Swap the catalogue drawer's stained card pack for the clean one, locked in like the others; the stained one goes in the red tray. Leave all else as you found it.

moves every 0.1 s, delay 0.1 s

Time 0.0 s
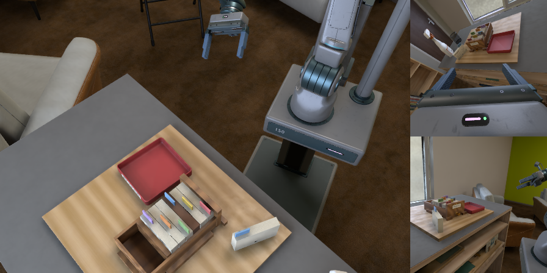C555 R518702465481544412416540538110e606637500

hold
B495500500
B481500500
B465500500
B453500500
B451500500
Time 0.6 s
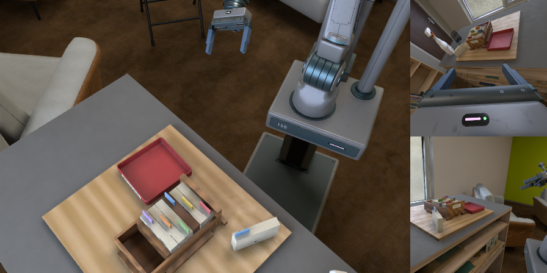C555 R523702476481544412416540538110e611637511

B460500500
B477500500
hold
hold
hold
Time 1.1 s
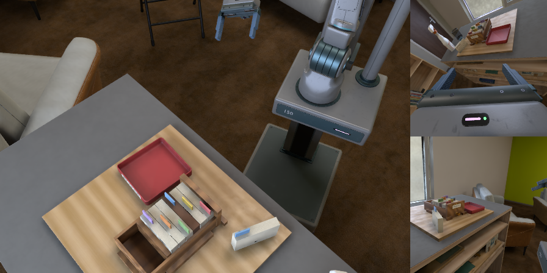C555 R528702486481544412416540538110e616637521

hold
hold
hold
R495503483502502501460
R491507465503503502460
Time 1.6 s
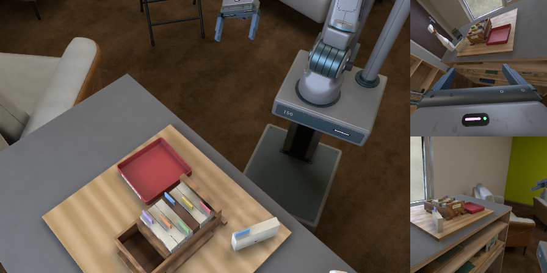C555 R527702485481544412416540538109e616637520

R488511449504504503460
R486512445505505504463
R486513445505505504500e495498494
R486515444505505504500
R487517443505506504500
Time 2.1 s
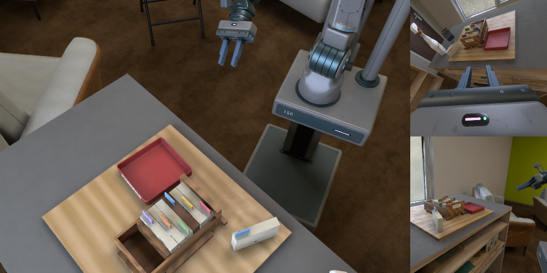C555 R521708460472550418418532547033e614635515

R487518444505506504500
R489519444505506505500
R489520444505506505500
R491521444505506505500
R492522445505505504500
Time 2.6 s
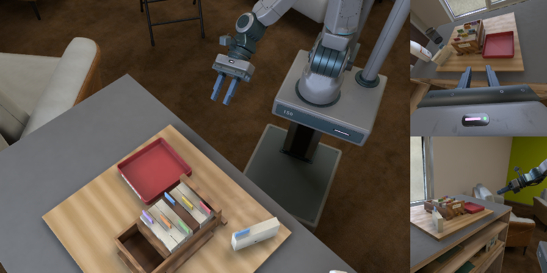C555 R516717431461554426421521557033e605633502

R493523446505505504500
R493524446505506505500
R494525446505506505500
R495526446506506505500
R496527447505505505500e504519431
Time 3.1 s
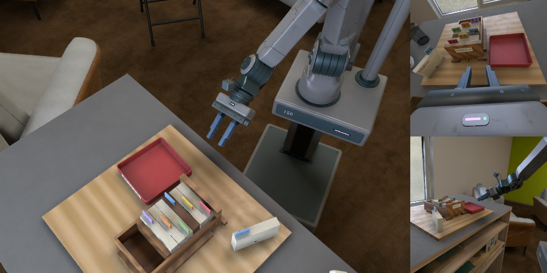C555 R513730404450557435425510566033e598634475

R497527449505505504500
R497524456504505504500
R498519466503504503500e517525449
R499510481502502502500e514517468
Re508507487
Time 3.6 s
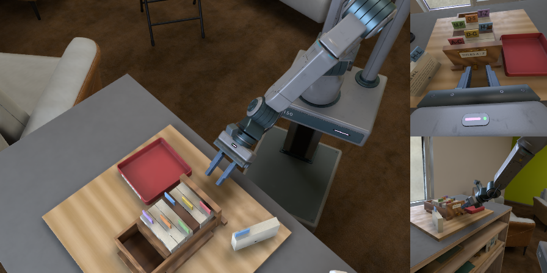C555 R512742382442559444430501572033e603646444

hold
hold
hold
R494514492e499515479
R487527484
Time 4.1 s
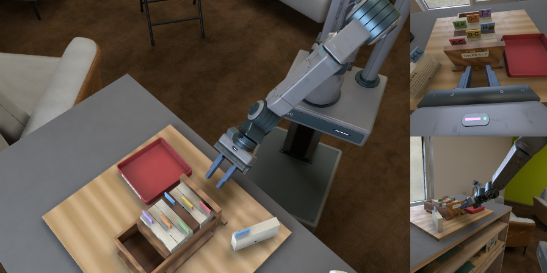C555 R512742381442559444431500572033e605647441

R485534480500500500500
R488526485
R494514493
R498505497
hold
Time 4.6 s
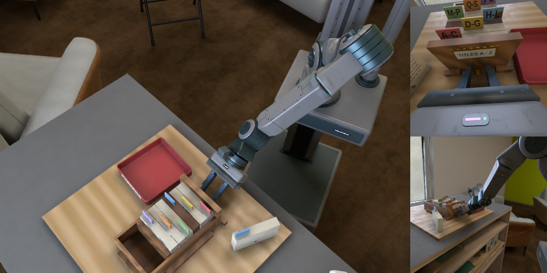C555 R507754374442559444431500572033e601659427

hold
hold
R500500500500500500467
hold
hold
hold
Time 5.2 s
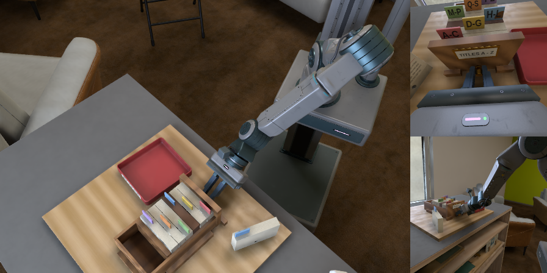C555 R507754374442559444431500572016e601659426

R501500501
R502499503
R505499506
R508499508
R507499507
hold
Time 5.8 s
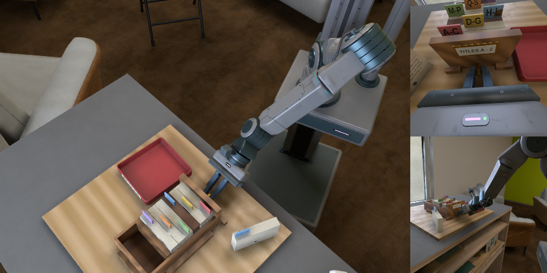C555 R509754376442559444431500572015e603658427

hold
hold
hold
hold
R512500511499500501500e514500499
R525501523e528500499
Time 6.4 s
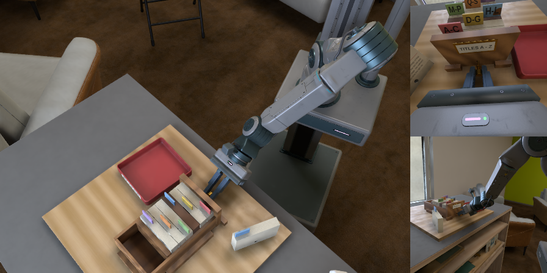C555 R510754377442559444431500572015e603658428

R536502533499500502500e540504496
R537503535498500502500e546511491
R532505531497500503500e544517488
R526505524497500503500e536520488
R514503513e522514491
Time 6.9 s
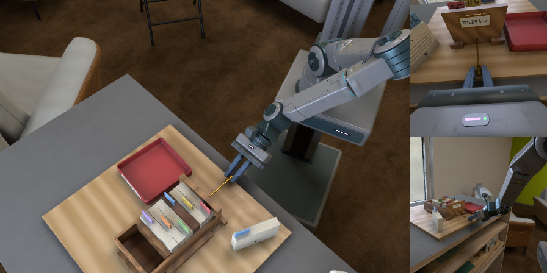C555 R526756393440555442430500572015e622661425

R505501505e509506496
Re501501499
hold
hold
R500500500500500500536
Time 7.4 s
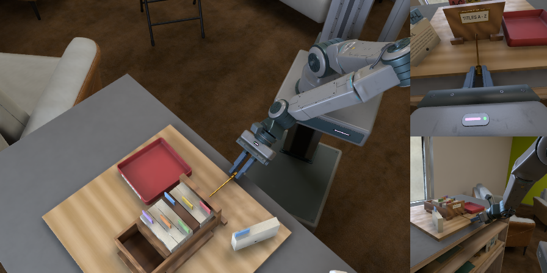C555 R529757395439554441431501572015e628665423

hold
hold
hold
R498491499
R494475496
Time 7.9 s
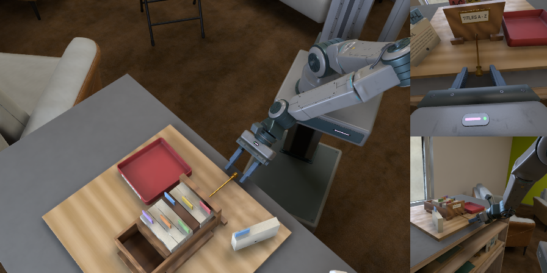C555 R529756395439554441431500572051e628665423

R484463491501500499500
R471461485502500498500
R460464479502500498500
R455469476502500498500
R454473474502500498500
